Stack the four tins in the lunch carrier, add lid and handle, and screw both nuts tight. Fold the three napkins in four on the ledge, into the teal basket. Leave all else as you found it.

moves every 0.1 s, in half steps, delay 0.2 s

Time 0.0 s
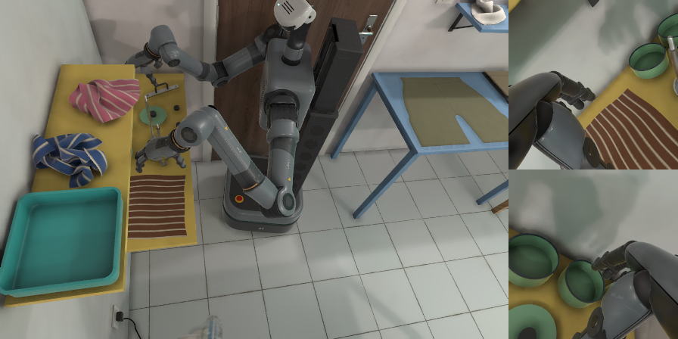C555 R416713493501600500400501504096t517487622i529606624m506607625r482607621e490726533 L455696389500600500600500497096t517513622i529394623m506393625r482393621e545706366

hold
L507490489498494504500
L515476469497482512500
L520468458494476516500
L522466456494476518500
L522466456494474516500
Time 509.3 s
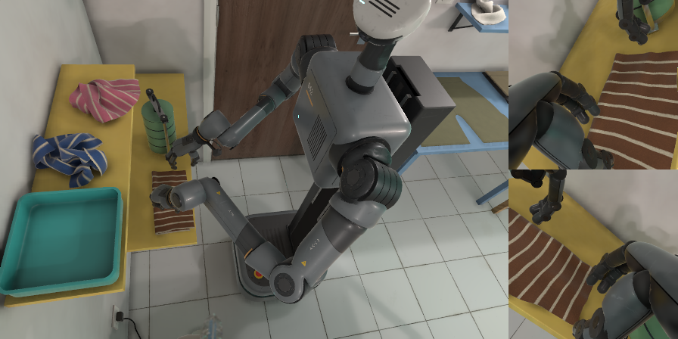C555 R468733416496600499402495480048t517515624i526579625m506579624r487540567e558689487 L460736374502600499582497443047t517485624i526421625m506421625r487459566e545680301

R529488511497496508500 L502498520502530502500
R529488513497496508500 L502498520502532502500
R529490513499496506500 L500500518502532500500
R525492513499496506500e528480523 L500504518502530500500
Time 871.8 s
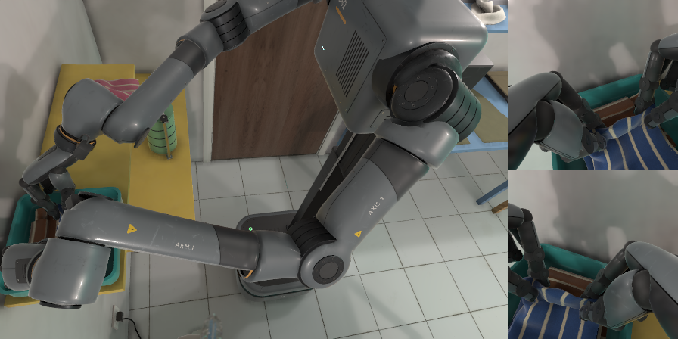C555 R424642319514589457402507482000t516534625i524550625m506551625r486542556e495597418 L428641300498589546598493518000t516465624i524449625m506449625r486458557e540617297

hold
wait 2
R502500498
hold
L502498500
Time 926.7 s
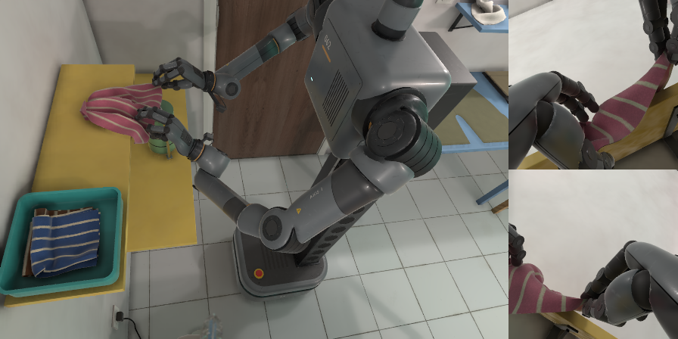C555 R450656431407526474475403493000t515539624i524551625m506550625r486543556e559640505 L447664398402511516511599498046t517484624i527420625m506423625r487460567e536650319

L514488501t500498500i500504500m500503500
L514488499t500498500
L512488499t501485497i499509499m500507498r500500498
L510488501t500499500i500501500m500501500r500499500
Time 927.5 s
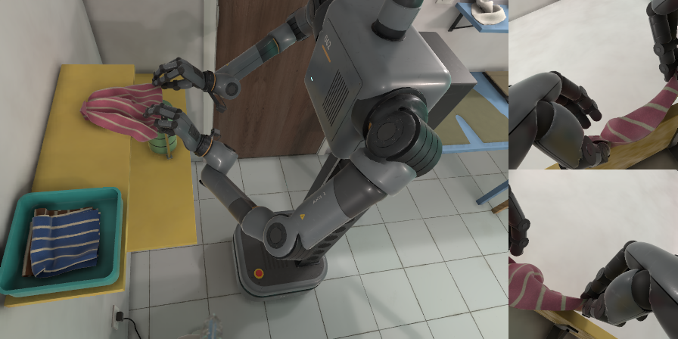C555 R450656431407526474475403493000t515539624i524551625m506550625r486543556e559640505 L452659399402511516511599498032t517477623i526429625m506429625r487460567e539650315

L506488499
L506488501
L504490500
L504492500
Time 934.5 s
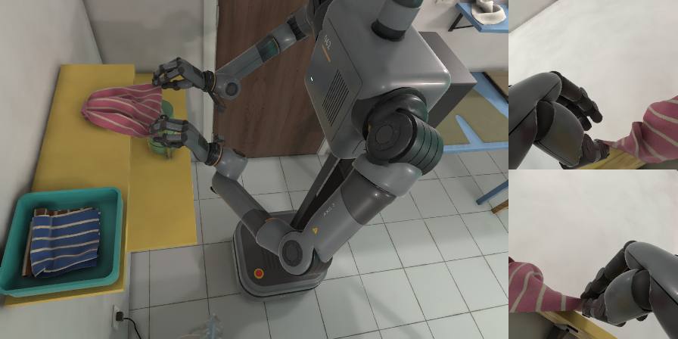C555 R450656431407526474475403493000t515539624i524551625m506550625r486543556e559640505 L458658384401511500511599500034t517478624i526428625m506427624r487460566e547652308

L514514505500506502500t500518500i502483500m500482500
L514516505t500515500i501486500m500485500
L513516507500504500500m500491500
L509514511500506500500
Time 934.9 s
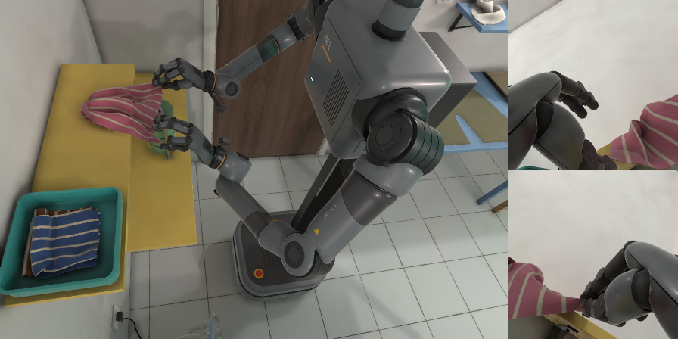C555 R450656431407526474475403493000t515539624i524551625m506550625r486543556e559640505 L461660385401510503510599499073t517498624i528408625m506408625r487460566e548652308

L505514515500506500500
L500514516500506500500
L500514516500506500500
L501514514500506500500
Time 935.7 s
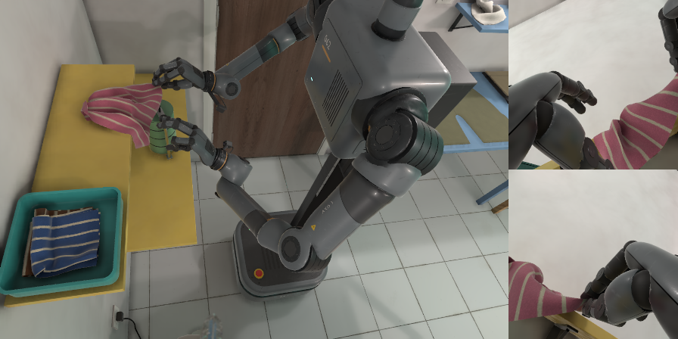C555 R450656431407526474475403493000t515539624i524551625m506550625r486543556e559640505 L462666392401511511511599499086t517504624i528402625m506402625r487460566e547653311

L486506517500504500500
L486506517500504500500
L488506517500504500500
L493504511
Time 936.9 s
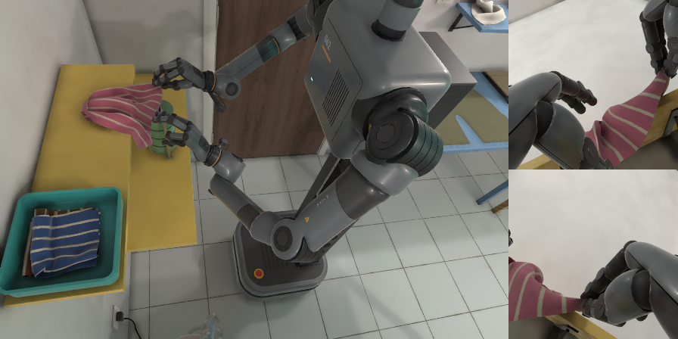C555 R450656431407526474475403493000t515539624i524551625m506550625r486543556e559640505 L458668397402510516510599498086t517504624i528402625m506402625r487460566e543653316

hold
hold
hold
L494500499
L486500499
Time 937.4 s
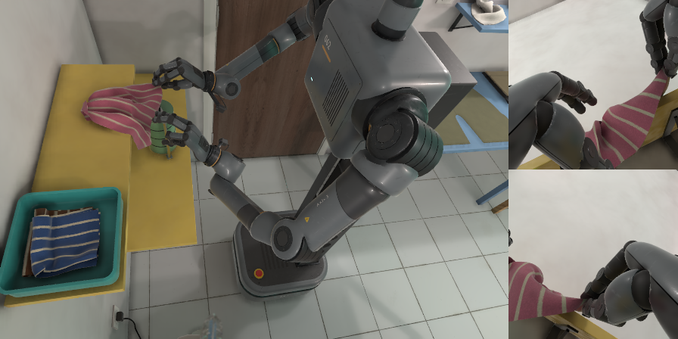C555 R450656431407526474475403493000t515539624i524551625m506550625r486543556e559640505 L458668397402510516510599498086t517504624i528402625m506402625r487460566e543653316

L482500500
L484500500
L484500500
L484500498
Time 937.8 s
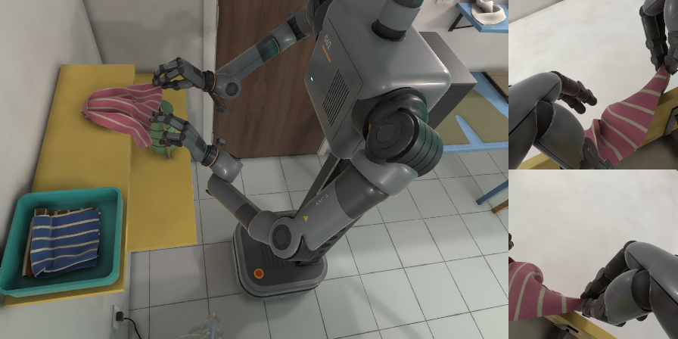C555 R450656431407526474475403493000t515539624i524551625m506550625r486543556e559640505 L455668397402510516510599498086t517504624i528402625m506402625r487460566e542653317

L484500498
L484500500
L484500500
L484500498
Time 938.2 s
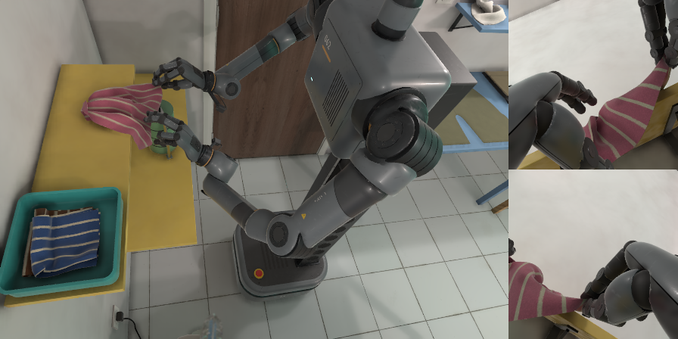C555 R450656431407526474475403493000t515539624i524551625m506550625r486543556e559640505 L452668397402510516510599498086t517504624i528402625m506402625r487460566e540652318

L484500498
L482498498
L482498498
L484500498
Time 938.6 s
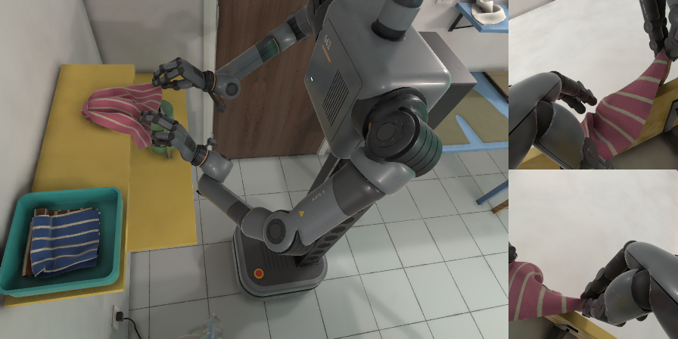C555 R450656431407526474475403493000t515539624i524551625m506550625r486543556e559640505 L448668396402510516510599498086t517504624i528402625m506402625r487460566e538651319

L490500499
hold
Li500499500
Lt500496501i500501500m500503500r500500499
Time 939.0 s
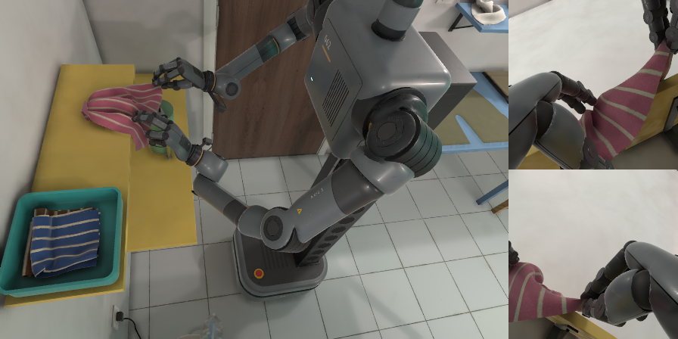C555 R450656431407526474475403493000t515539624i524551625m506550625r486543556e559640505 L445668396402510516510599498086t517504624i528402625m506402625r487460566e537651320

Lt500492501i500504500m500505500r500500497
Lt500492501i500504501
Lt500493500i500503500m500504500r500500497
L502494500t501485500i500508501m500508500r500500497
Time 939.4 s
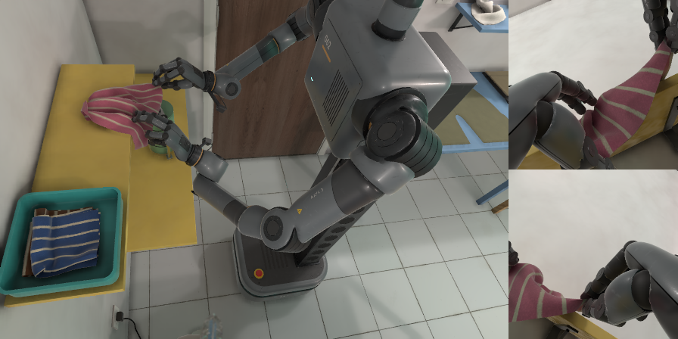C555 R450656431407526474475403493000t515539624i524551625m506550625r486543556e559640505 L445668396402510516510599498077t517499625i528405625m506405625r487460565e537651320

L502486500t501475498i499513500m500513499r500500497
L504484498t501475497i499514500m500513499r500500497
L508484497t501479495i499515498m500514498r500500497
L510488497t502479492i498519496m500519496
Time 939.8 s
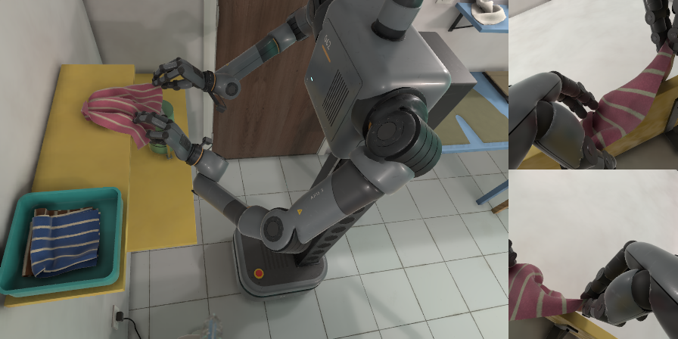C555 R450656431407526474475403493000t515539624i524551625m506550625r486543556e559640505 L445666396402510516510599498046t518479625i527415626m506416624r487460561e537651319

L512488497500498500500t501482493i498519496m500519496r500499498
L514488497t501487495i499514497m500515497
L515488495t500493498i499509498m500509499r500499499
L515488495500498500500t500494499i499507499m500507500r500499499e501498488
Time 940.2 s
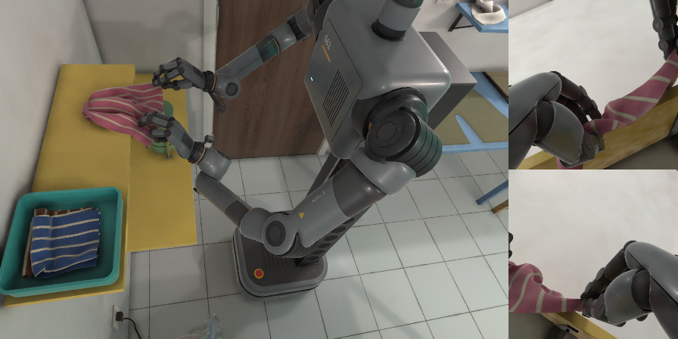C555 R450656431407526474475403493000t515539624i524551625m506550625r486543556e559640505 L448664395402511515511599498000t519454617i525438622m506438620r487459558e539651316

L515486495500496500500t501493498i499509498m500506499r500499499
L513486495m500506499r500499499
L511488495500498502500t500496499i499508498m500504499r500499499
L511488495500498502500t499501502i500505500m500501501
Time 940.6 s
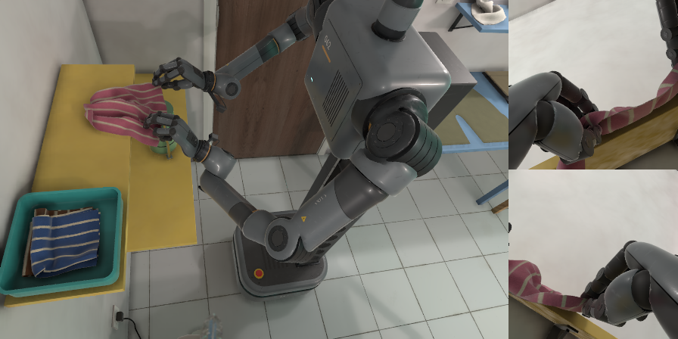C555 R450656431407526474475403493000t515539624i524551625m506550625r486543556e559640505 L451661395402511513511599498000t519453617i525440623m506444621r487458557e539651314

L509488495500496500500t499505503i500503500m500499502
L509488495t499506503
L509488495t499505502i500502500
L509488493500498500500t499505502i500500501m500499501r500501502
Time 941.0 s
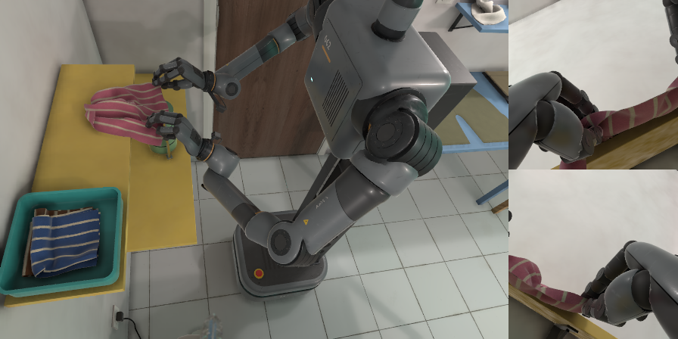C555 R450656431407526474475403493000t515539624i524551625m506550625r486543556e559640505 L453659393401511511511599498000t518456620i525442624m506444623r486457556e541651312

L507490493500496500500i500499501r500501503
L507492495t500503501r500501504
L505492494t500502501r500501504
L505492492500498500500r500501504
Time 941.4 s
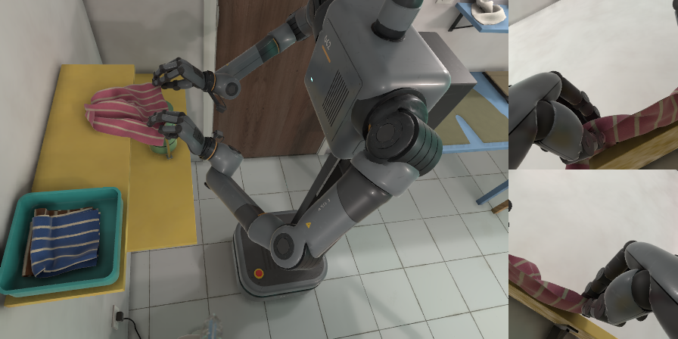C555 R450656431407526474475403493000t515539624i524551625m506550625r486543556e559640505 L455656392401511509511599499002t517462622i524442624m506443624r487458558e542651310

L505494492500496500500t500501500
L505496490500496500500t500506501i500495501m500494501r500501505
L503498488500496500500
Li500496500
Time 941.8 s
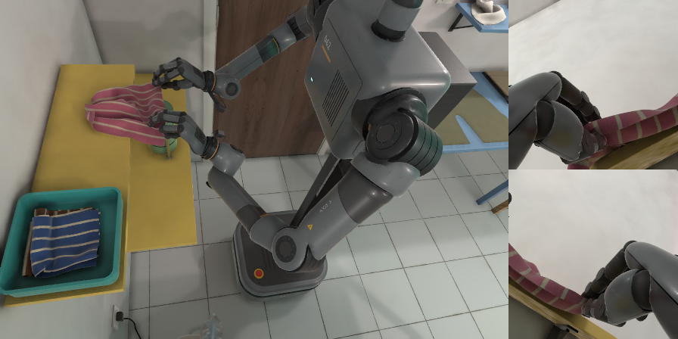C555 R450656431407526474475403493000t515539624i524551625m506550625r486543556e559640505 L456655391401511508511599499005t517464623i525442624m506443624r487459563e544651309

Lt500502500
L500500500
hold
hold
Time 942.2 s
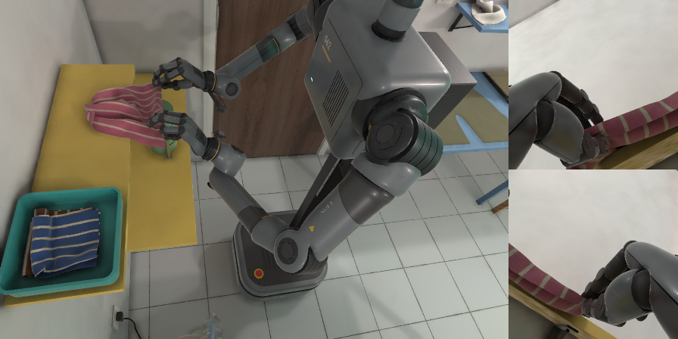C555 R450656431407526474475403493000t515539624i524551625m506550625r486543556e559640505 L456655389401511506511599499015t517469624i525437625m506437625r487460566e544651309

L502500498
L505500494500498500500
L505502492
L505502492502498500500
L507500493502498500500
L507500493500496500500
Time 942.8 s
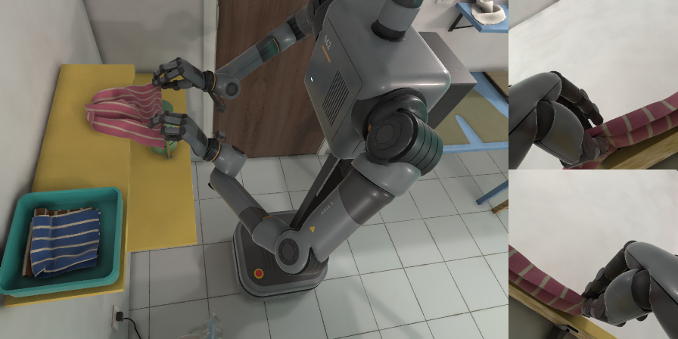C555 R450656431407526474475403493000t515539624i524551625m506550625r486543556e559640505 L457655388401511505511599499015t517469624i525437625m506437625r487460566e545651308

L505502492
L505502494500498500500
L505500492500498500500
L505500492
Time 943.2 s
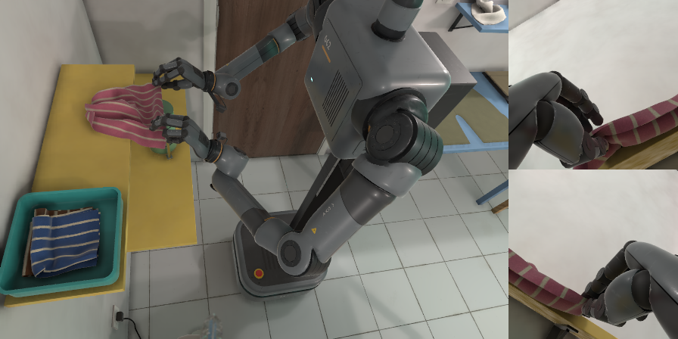C555 R450656431407526474475403493000t515539624i524551625m506550625r486543556e559640505 L458655386401511503511599500015t517469624i525437625m506437625r487460566e546651308

L503502492500498502500
L503502492500496502500
hold
L502500498
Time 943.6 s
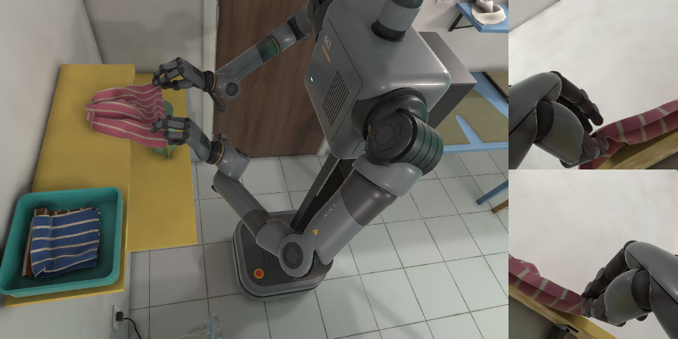C555 R450656431407526474475403493000t515539624i524551625m506550625r486543556e559640505 L459655385401510502510599500015t517469624i525437625m506437625r487460566e547652307

hold
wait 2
L505500494500498500500
L509500491
L507500493500498500500
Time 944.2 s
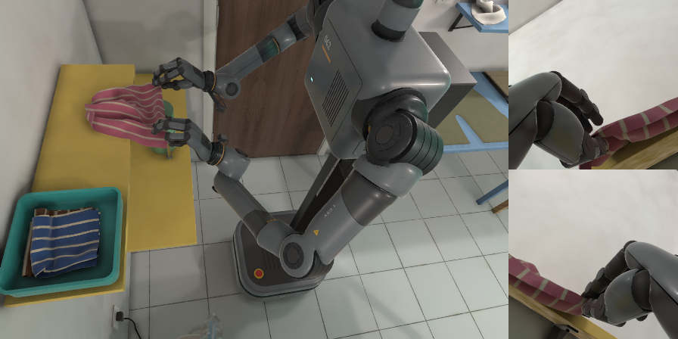C555 R450656431407526474475403493000t515539624i524551625m506550625r486543556e559640505 L459656384401510501510599500015t517469624i525437625m506437625r487460566e548652307

hold
hold
hold
Lt500494500i500505500m500505500
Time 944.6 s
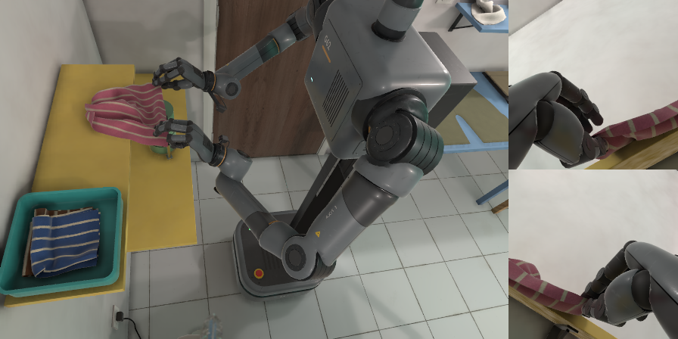C555 R450656431407526474475403493000t515539624i524551625m506550625r486543556e559640505 L460656383401510499510599500015t517469624i525437625m506437625r487460566e548652306

L500502500
Lt500494500i500505500m500506500
Lt500495500i499505500m500506500
Lt500495500i500505500m500506500
Lt500495500i499506500m500506500
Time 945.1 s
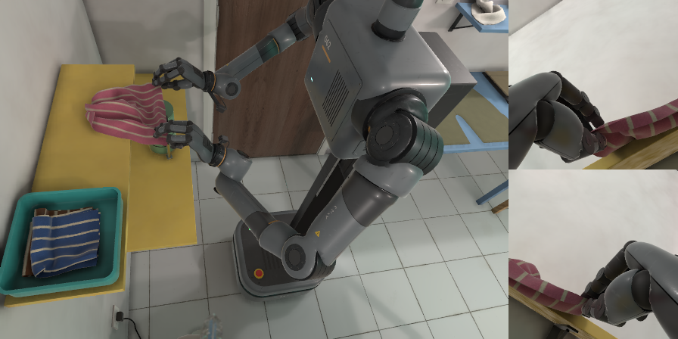C555 R450656431407526474475403493000t515539624i524551625m506550625r486543556e559640505 L460656383401510499510599500003t517463624i524443625m506444625r487460566e548652306

Lt500495500i499506500m500506500
Lt500494500i499507499
Lt501491497m500505497
Lt502477492i499512496m500511494r500500498
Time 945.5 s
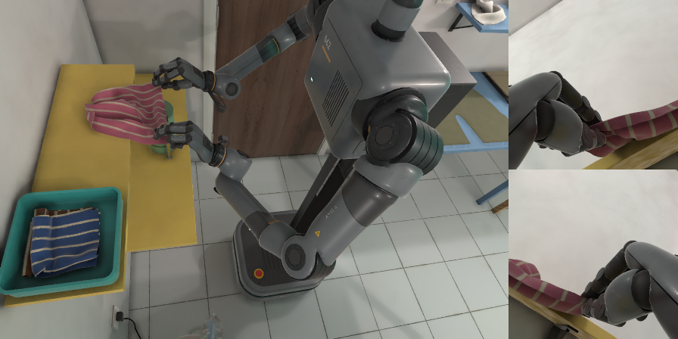C555 R450656431407526474475403493000t515539624i524551625m506550625r486543556e559640505 L460656383401510499510599500000t517461625i524447626m506449626r487460566e548652306

Lt504467485i499518493m500516491r500500497
Lt505463483i498519492m500516491
Lt505464483r500500497
Lr500500497
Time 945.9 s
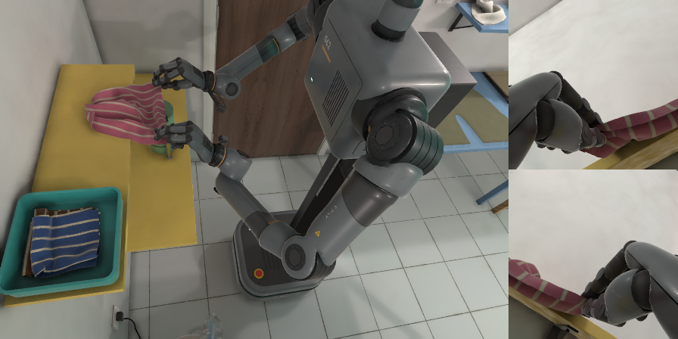C555 R450656431407526474475403493000t515539624i524551625m506550625r486543556e559640505 L460656383401510499510599500000t516461625i524448625m506453624r487460564e548652306

Lt505463483
R500498498 L500500498500500498500r500500497
R503496490500498498500 L501496490501500494500
R504492482498498496500 L502490480503500488500r500499497
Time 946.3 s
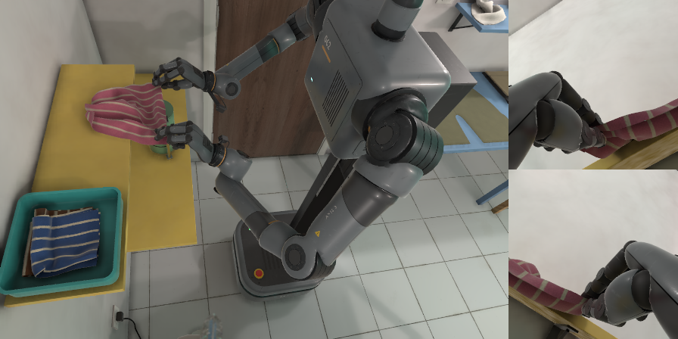C555 R450656431407526474475403493000t515539624i524551625m506550625r486543556e559640505 L460656383401510499510599500000t516461625i524448625m506454624r487460561e548652306

R506490479498498496500 L503486474503500486500
R506488477498496496500 L503486474503500486500r500499498
R506488477496496496500 L503486474503498486500r500499499
R504490478 L502486476503498488500r500499499
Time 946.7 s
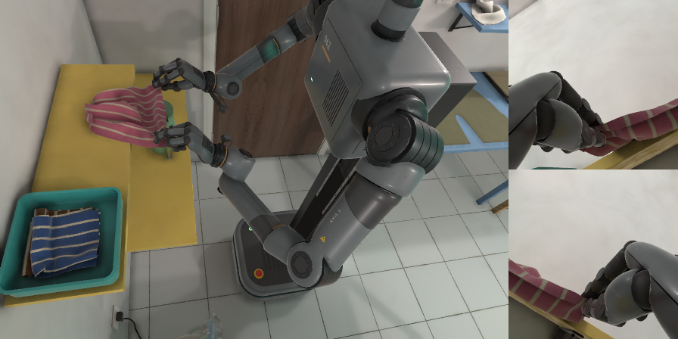C555 R451654427408528472472404493000t515539624i524551625m506550625r486543556e559640504 L461654378402520500520598502000t516461625i524448625m506454624r487459558e552650301

R504490478498498496500 L500488476503500488500r500499499
R504490476499496494500 L501488474503500486500
R505490474499498490500 L505488472504500484500
R507490473501500488500 L507490473503500486500
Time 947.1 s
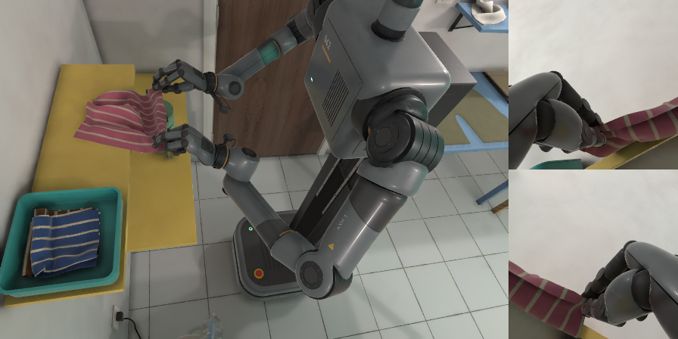C555 R452652422410531470469405494000t515539624i524551625m506550625r486543556e559642503 L461651373405530500530595505000t516461625i524448625m506454624r486458556e556648296

R507492473504500484500 L507492471503500486500
R507492473504500484500 L507492471504500484500
R505492472502500484500 L505490470504500484500e515480471
R505492472502500484500e526534458 L505492470502500484500
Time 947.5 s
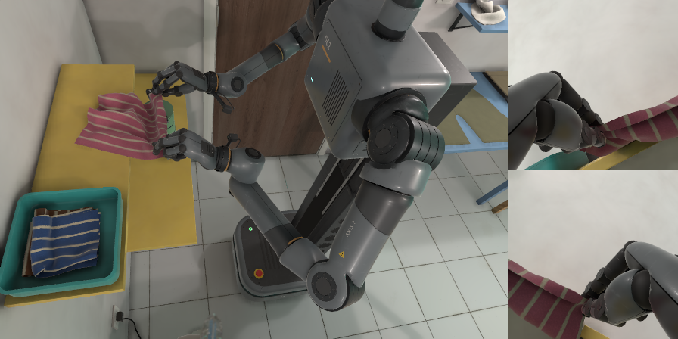C555 R453651417413540470460408493000t515540624i524551625m506550625r486543556e561645500 L462650368408539501539592507000t516461625i524448625m506454624r486458556e559647292

R505492472504500484500 L505492470502500484500
R507492473504500484500 L507494471504500484500
R512496477504500482500 L510498477504500482500
R516502483502500482500 L514502483502500480500
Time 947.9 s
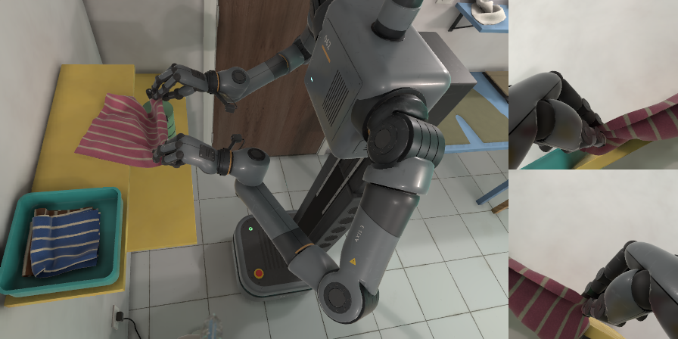C555 R455649410419552471449415491000t515540624i524551625m506550625r486543556e567654489 L464649360414551502551585510000t516461625i524449625m506454624r486458556e564641285

R515506487504500480500 L518506486502500480500
R515508487504500480500 L518506486502498480500
R515508487504500480500 L516506485504498480500
R517508488504500480500 L516508485504500480500e510480483
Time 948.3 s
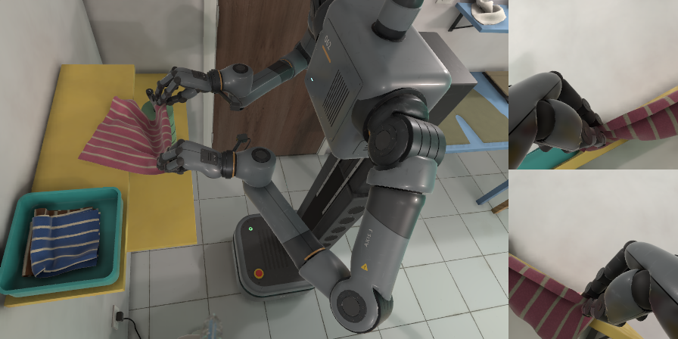C555 R458650407428563472437423489000t515540624i524551625m506550625r486543556e566654488 L468650357423563503563577511000t516461625i524449625m506454624r486458556e568638282

R519512492504500480500 L517512492504500482500
R520518498504500484500 L518518500502500484500
R520520504504500484500 L520522504502500484500
R520520506504500484500 L520520504501500486500
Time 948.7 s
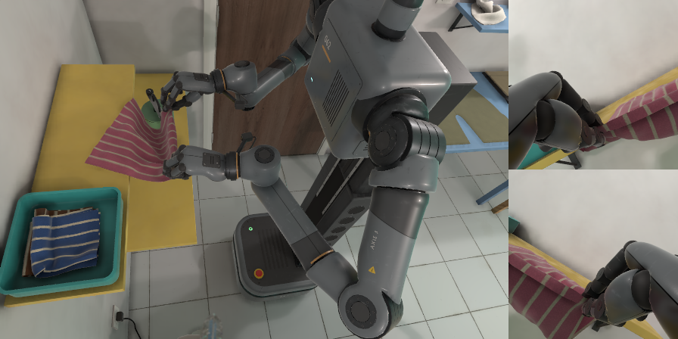C555 R462653405436572474428432487000t515540624i524551625m506550625r486543556e564653490 L471653355431572505572568514000t516460625i524449625m506454624r486458556e569636280

R518520504504500484500 L520520504501500486500
R518520504502500484500 L520520502504500484500
R518522504501500486500 L520520502504500484500
R520522502503500486500 L518520504502500484500
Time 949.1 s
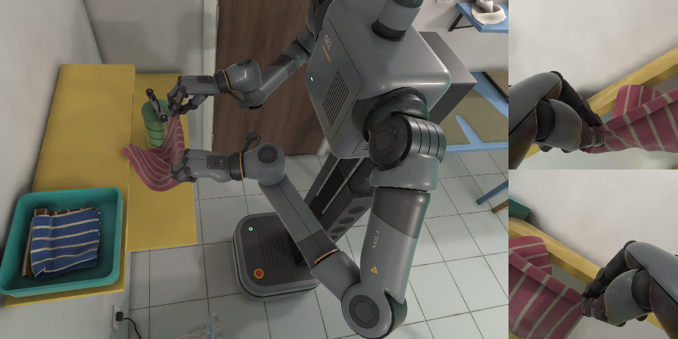C555 R467658407446580475420442485000t515540624i524551625m506550625r486543556e564651493 L476658356440580507580559515000t516460625i524449625m506453624r486458556e572636280

R520522504504500484500 L518522504502500484500
R518522504504500484500 L518522504503500486500e502498498
R518524504503500486500 L520524504503500486500e502498496
R520524502501502486500 L520526504501500486500
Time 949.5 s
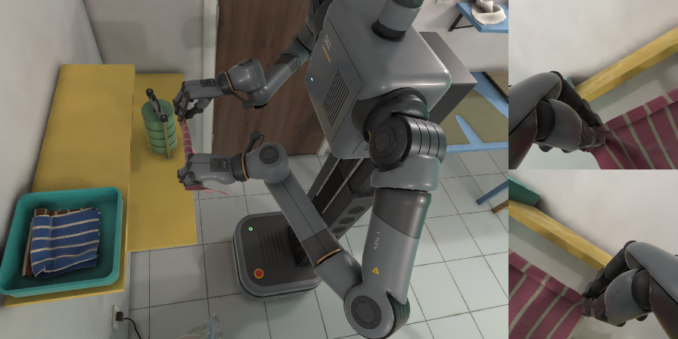C555 R471663407454586477415450484000t515540624i524551625m506550625r486543556e565650494 L480662357448585508585550516000t516460625i524449625m506453624r486458556e572636280

R520524502501500486500 L520526502501500486500
R518524504503500486500 L518524504503500486500
R518524504503500486500 L518524504503500486500
R518524504503500486500 L518524504501500486500
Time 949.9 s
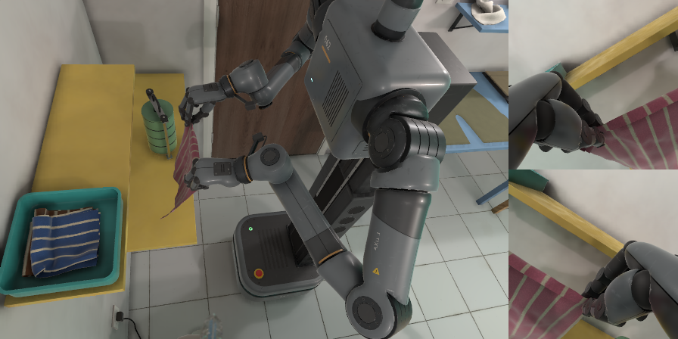C555 R475669408464591479410460483000t515540624i524552625m506550625r486543556e566650495 L485669358458590510590540517000t516460625i524449625m506453625r486458556e574636279

R520524504503500486500 L520524504501500486500
R520526504501500486500e499492506 L520524504503500486500
R520526502501500486500 L518526502503500486500
R518524504503500486500 L518526502501500486500
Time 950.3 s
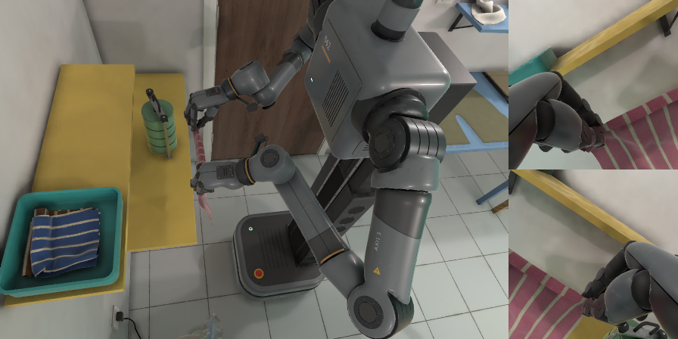C555 R480674409473594481406470483000t515540624i524551625m506550625r486543556e566649496 L489674359467594512594530517000t516460625i524449625m506453625r486458556e575637280

R510514503 L512516501
R502504500500500496500 L504504500500500496500
hold
hold
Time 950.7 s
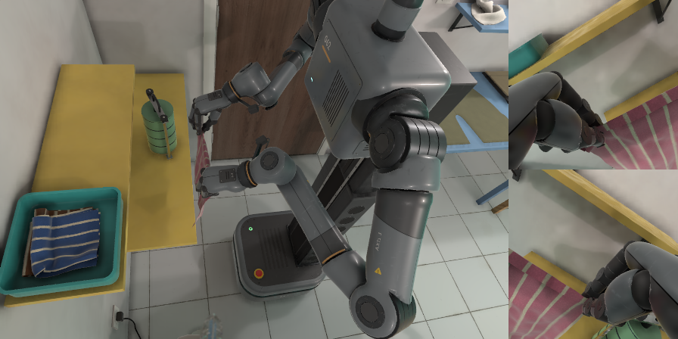C555 R482678409479596482405476482000t515541624i524552625m506550625r486543556e566648496 L492677359474596513595524518000t516460625i524449625m506453625r486458556e576637280

hold
hold
hold
hold
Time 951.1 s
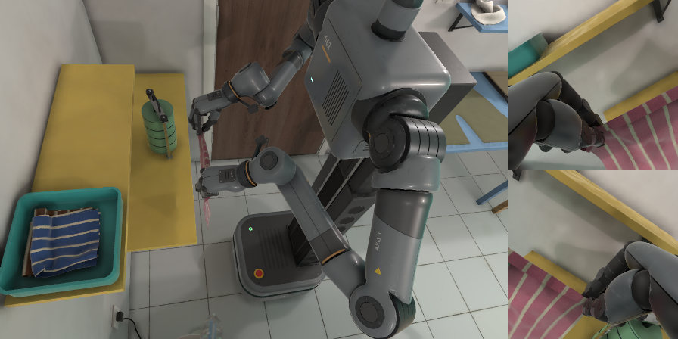C555 R482678409480596482404476482000t515541624i524552625m506550625r486543556e566648496 L492677359474596513596524518000t516460625i524449625m506453625r486458556e575637280

hold
hold
hold
hold
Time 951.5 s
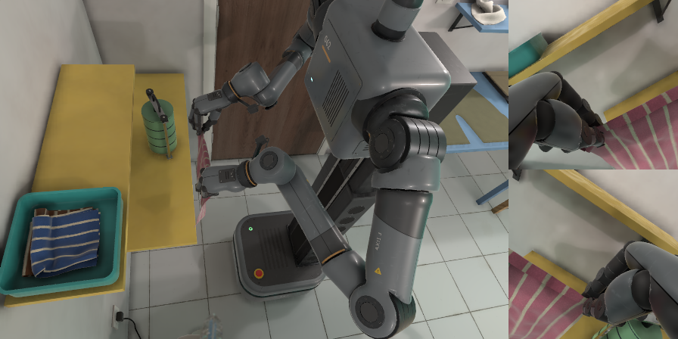C555 R482678409479596482404476482000t515541624i524552625m506550625r486543556e566648496 L492677359474596513596524518000t516460625i524449625m506453625r486458556e575637280

hold
hold
hold
hold
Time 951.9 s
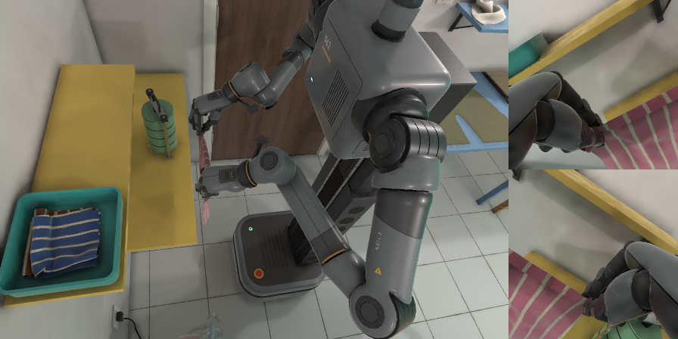C555 R482678409479596482404476482000t515541624i524552625m506550625r486543556e566648496 L492677359474596513596524518000t516460625i524449625m506453625r486458556e575637280

hold
hold
hold
hold
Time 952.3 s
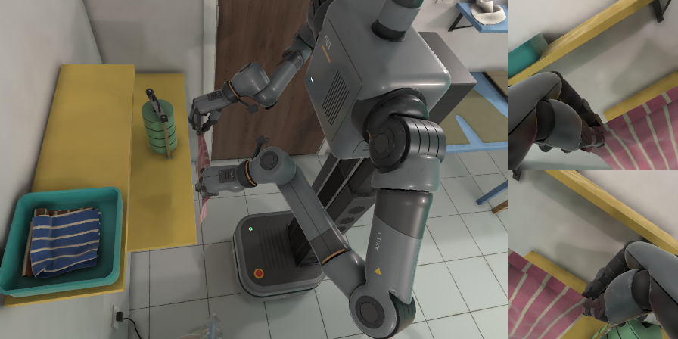C555 R482678409479596482404476482000t515541624i524552625m506550625r486543556e566648496 L492677359474596513596524518000t516460625i524449625m506453625r486458556e575637280

hold
hold
hold
hold
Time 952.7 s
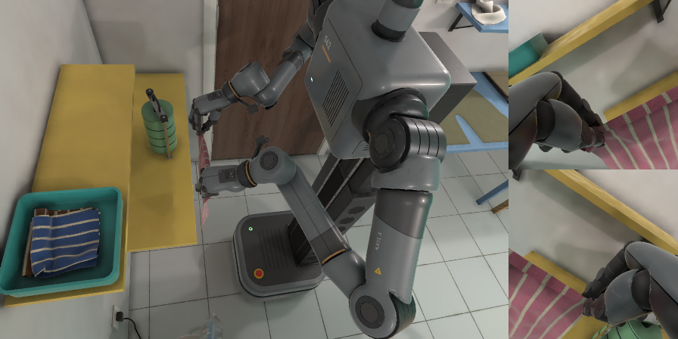C555 R482678409479596482404476482000t515541624i524552625m506550625r486543556e566648496 L492677359474596513596524518000t516460625i524449625m506453625r486458556e575637280

hold
hold
hold
hold
